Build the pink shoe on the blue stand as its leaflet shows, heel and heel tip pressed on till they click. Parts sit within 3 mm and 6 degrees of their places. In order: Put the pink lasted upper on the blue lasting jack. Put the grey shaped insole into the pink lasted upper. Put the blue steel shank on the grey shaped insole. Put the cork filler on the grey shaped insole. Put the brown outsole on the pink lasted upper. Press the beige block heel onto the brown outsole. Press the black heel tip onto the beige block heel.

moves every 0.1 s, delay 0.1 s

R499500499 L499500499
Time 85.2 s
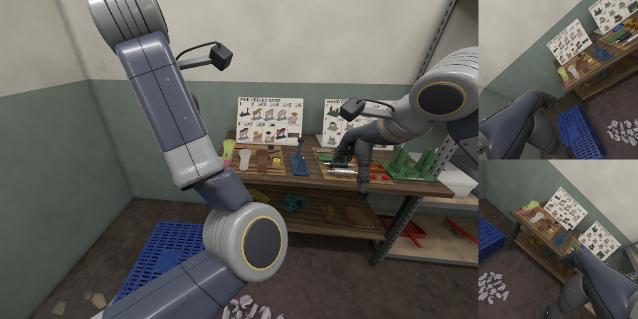C531 R564562338500600500503500600096t515488623i521606624m504606625r487607622l472604602e615555276 L474545346500600500497500400096t515512623i521394624m504394625r487393622l472396602e501555291 E501531

L499500499
L498498500501501501500
L495495502503502502500e497501503
L493493505504503503500e494504507
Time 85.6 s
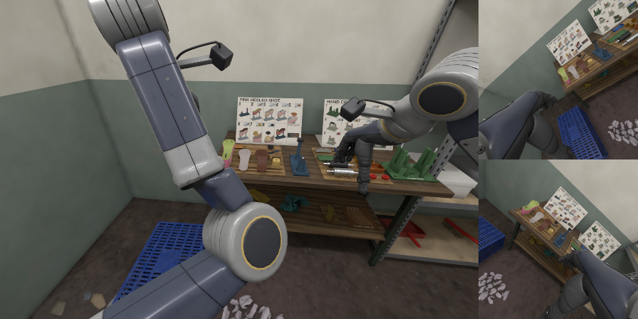C532 R564562338500600500503500600096t515488623i521606624m504606625r487607622l472604602e615556276 L474544346499600500497500400096t515512623i521394624m504394625r487393622l472396602e501555291 E501531

R498499499 L491491508506504505500e492505509
L489489509507506507500e490504510
L487487510508507509500e484505514
L486485513508508511500e482506515
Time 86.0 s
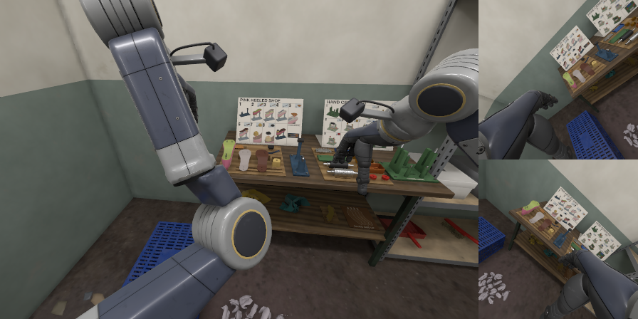C531 R564562338500600500503500600096t515488623i521606624m504606625r487607622l472604602e615556276 L470541350492599509490508401096t515512623i521394624m504394625r487393622l472396602e496557295 E501531

L484484514508509513500e479505516
L483484514509511515500e474508518
L483486515508512518500e471509518
L482487517507513520500e467506518
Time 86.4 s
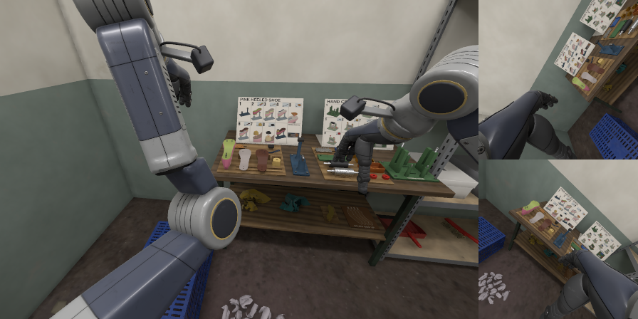C531 R564561338500600500503500600096t515488623i521606624m504606625r487607622l472604602e615555276 L464533357474594524473517405096t515512623i521394624m504394625r487393622l472396602e486558303 E501531

L482490517505514522500e463508517
L481495518503514523500e457509516
L480500519501515524500e456509513
L478506519498516525500e453508510
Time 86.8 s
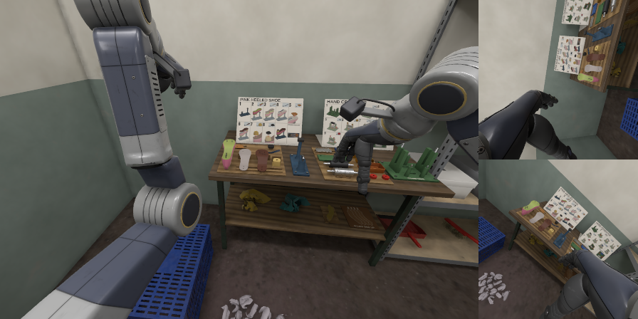C532 R564561338500600500503500600096t515488623i521606624m504606625r487607622l472604602e615555276 L454528368449576540446508416096t515512623i521394624m504394625r487393622l472396602e468562311 E501531

L476513519495516525500e450507507
L472521519491517525500e447509502
L468530518488517523500e447508498
L464538515486517520500e445509493
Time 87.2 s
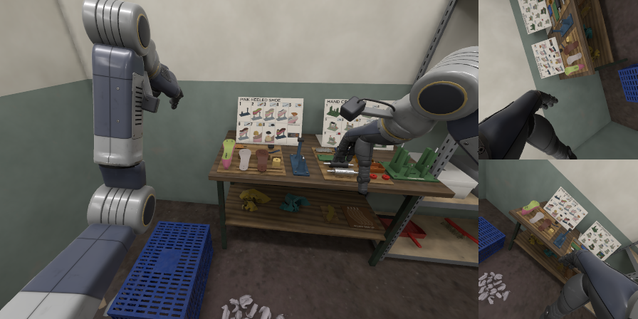C532 R564561338500600500503500600096t515488623i521606624m504606625r487607622l472604602e615555276 L445533376435559548431480430096t515512623i521394624m504394625r487393622l472396602e445566314 E501531

L460545511483518518500e445509488
L456551506481517514500e447506484
L453556501480516510500e449505480
L450560493479516506500e451507475
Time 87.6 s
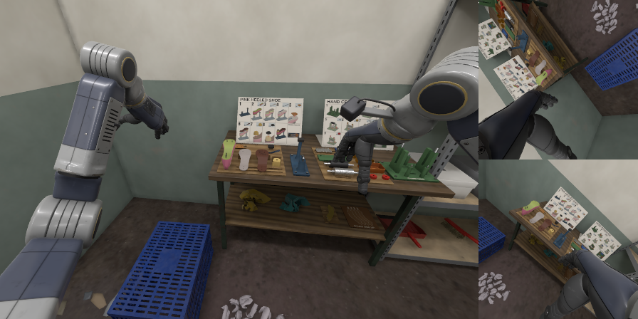C532 R564562338500600500503500600096t515488623i521606624m504606625r487607622l472604602e615556276 L425555382432553551427442463096t515512623i521394624m504394625r487393622l472396602e420570309 E501531

L448562485479515501500e454506472
L448562479480513497500e456505467
L450561472481511493500e461504466
L453558466483510490500e465504464
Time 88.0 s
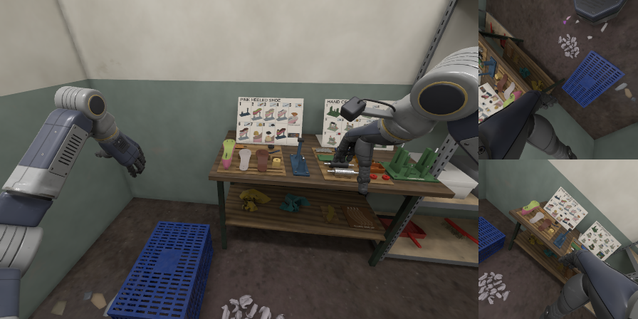C532 R564561338500600500503500600096t515488623i521606624m504606625r487607622l472604602e615556276 L402583375442567546424435499096t515512623i521394624m504394625r487393622l472396602e399573296 E501531

L457554461485508487500e469504462
L460551458488506485500e473505462
L465546457491504484500e477505462
L470541457493502484500e481504464
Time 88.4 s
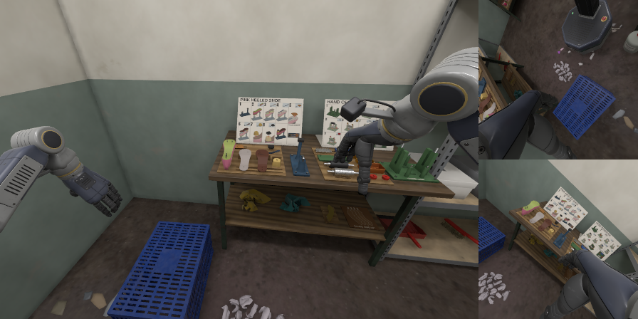C532 R564562338500600500503500600096t515488623i521606624m504606625r487607622l472604602e615556276 L385608357462585536414453521096t515512623i521394624m504394625r487393622l472396602e384575279 E501531

L474536458495500483500e484502465
L477531460497499484500e487502467
L480526463499498485500e490502469
L484522466500497486500e493503470
